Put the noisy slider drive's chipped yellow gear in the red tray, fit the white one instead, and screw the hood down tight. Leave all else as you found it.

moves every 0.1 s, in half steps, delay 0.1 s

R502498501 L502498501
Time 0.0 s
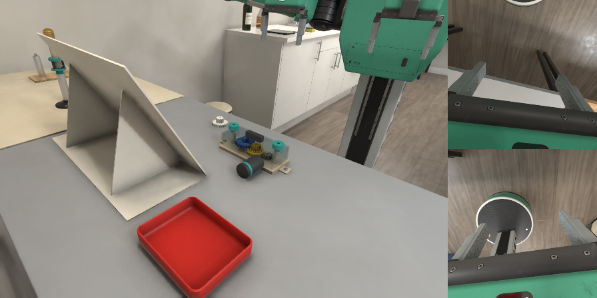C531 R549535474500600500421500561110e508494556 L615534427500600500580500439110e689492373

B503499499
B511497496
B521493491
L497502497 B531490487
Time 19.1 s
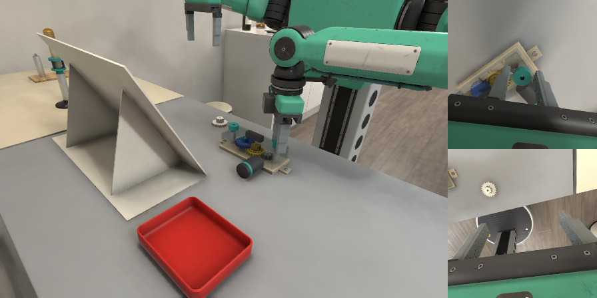C531 R489535463500600500432500574110e463493551 L537578381500600500494500400037e617520334

hold
hold
hold
L502498501500474500500
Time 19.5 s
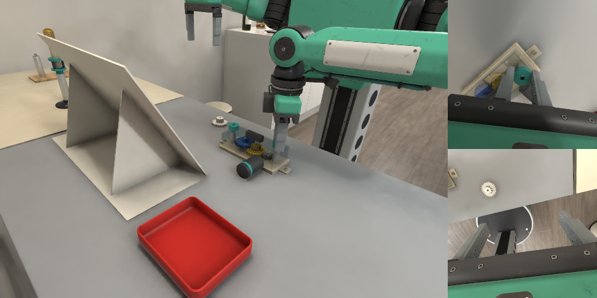C531 R489535463500600500432500574110e463493551 L537578381500600500493500400025e617520334

L502498501500430500500
L502498501500400500500e498498499
L502496499500390500500
L502496499500388500500
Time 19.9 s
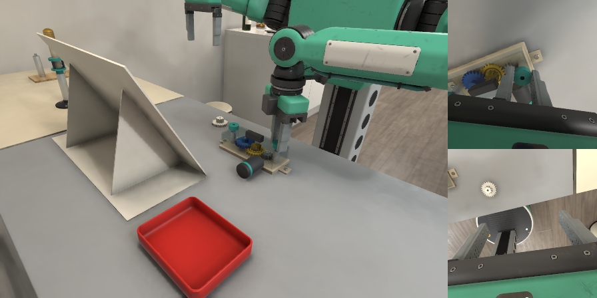C531 R489536463500600500432500574110e463495551 L537578381500600500546500411025e617520334

L502496499500388500500
L502496499500388500500
L502496499500388500500
L502496499500388500500
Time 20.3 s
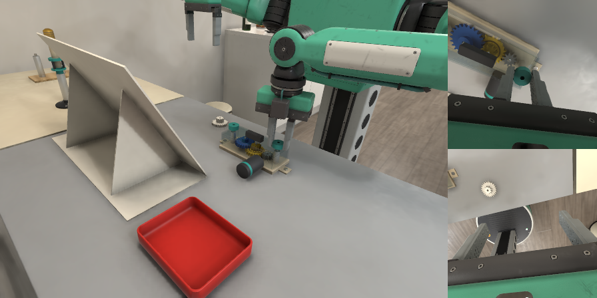C531 R489535463500600500432500574110e463494551 L537578381500600500597500476025e617521334

L502494499500388500500
L504494499500388500500e498496501
L504494499501388498500
L504494499501388498500
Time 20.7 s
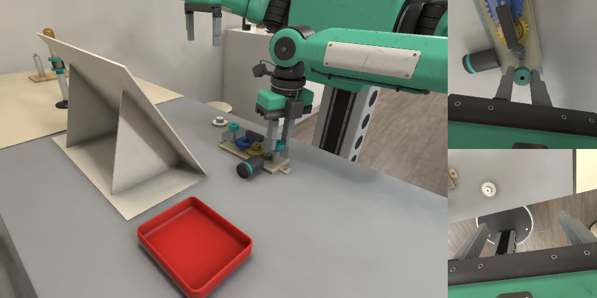C531 R489535463500600500432500574110e463494551 L537578381500600500583500556025e617522334

L504494499501388498500
L504494499501388498500
L504492499501388498500
L504492499501390498500
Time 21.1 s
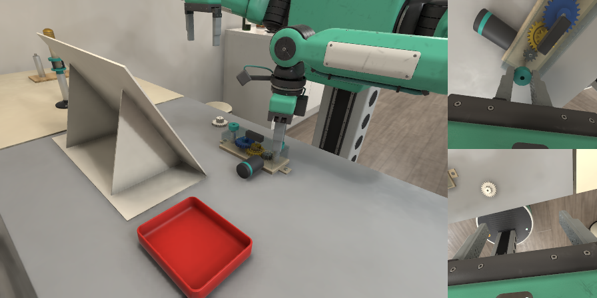C531 R489535463500600500432500574110e463494551 L537578381499600500512500599025e617523334

L504492499501388498500
L504492501501388498500e498500501
L504492501501388498500e498500501
L504492501501388498500e496498501
